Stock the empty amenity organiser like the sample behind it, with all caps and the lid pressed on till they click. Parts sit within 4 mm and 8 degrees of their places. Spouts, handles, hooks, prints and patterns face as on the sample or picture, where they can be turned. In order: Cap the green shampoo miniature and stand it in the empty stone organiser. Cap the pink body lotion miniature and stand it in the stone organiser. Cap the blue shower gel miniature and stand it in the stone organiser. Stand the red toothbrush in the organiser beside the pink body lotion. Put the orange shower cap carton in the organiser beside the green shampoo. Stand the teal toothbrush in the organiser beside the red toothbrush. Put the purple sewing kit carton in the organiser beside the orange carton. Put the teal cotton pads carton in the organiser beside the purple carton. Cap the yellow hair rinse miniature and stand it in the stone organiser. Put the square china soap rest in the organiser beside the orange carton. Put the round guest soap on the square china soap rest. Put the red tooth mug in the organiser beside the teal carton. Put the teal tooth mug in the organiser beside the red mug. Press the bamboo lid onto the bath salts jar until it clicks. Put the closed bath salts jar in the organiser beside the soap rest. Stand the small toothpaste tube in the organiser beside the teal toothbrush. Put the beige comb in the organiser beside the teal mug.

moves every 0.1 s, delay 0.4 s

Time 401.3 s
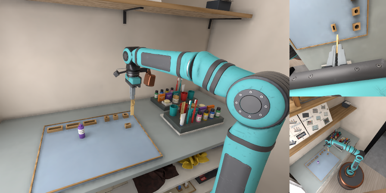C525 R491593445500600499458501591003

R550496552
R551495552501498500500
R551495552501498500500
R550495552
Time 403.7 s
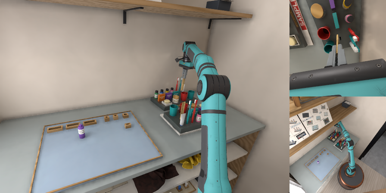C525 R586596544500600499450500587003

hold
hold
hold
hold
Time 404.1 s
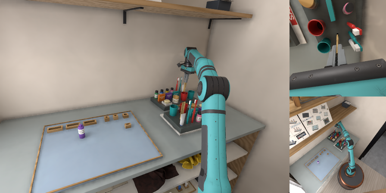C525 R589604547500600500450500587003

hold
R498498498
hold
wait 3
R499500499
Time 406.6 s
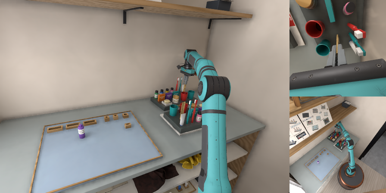C525 R589607547499600500450500587003

R500504498
R500505499
R499506499
R499505499
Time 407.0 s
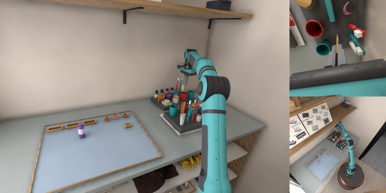C525 R589607547499600500451500587003

R499505498
R499505498
R499505498
R499505499
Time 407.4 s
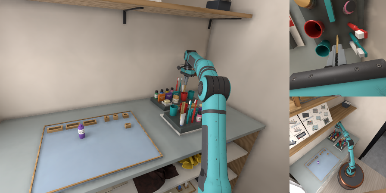C525 R589609547499600500451500587003

R499504499
R500503499
hold
hold
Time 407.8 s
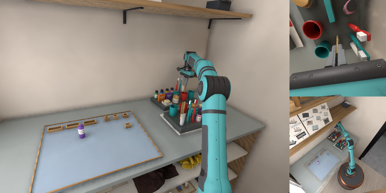C525 R589611547499600500451500587003

hold
R499499498500500500510
R499499498500500500509
hold
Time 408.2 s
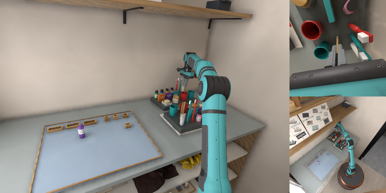C525 R589612547499600500451500587003

R500493499
R500486499
R500472499
R500459499500500500526
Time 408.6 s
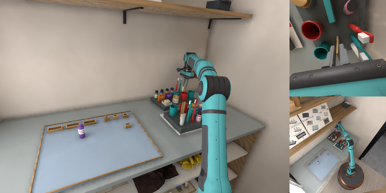C525 R589613547499600499451500587012

R501445499
R502437498500500500540
R505437493500500499540
R509441487500500499531
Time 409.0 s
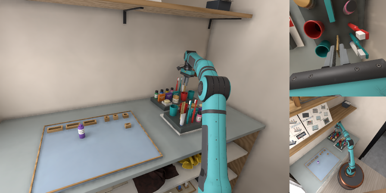C525 R589606547499600499451500587024

R510452480
R508463476
R505475477
R503483481
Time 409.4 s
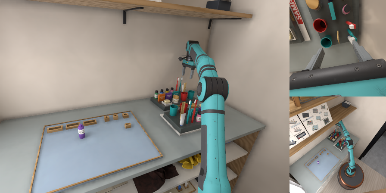C525 R591587546500600499451500587090

R502490488
hold
hold
hold
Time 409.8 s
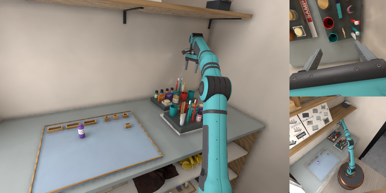C525 R593577540500600500451500587090

hold
hold
hold
hold
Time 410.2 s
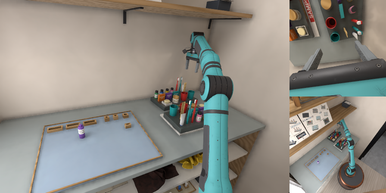C525 R593576538500600499451500587090

hold
hold
hold
hold
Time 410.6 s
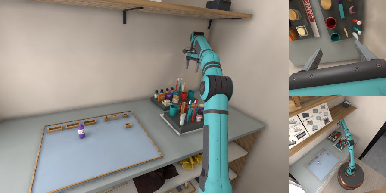C525 R593576538500600499451500587090

hold
hold
hold
hold
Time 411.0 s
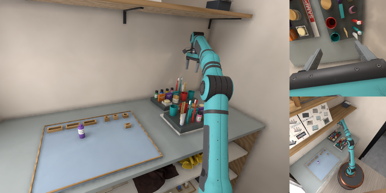C525 R593576538500600499451500587090

done
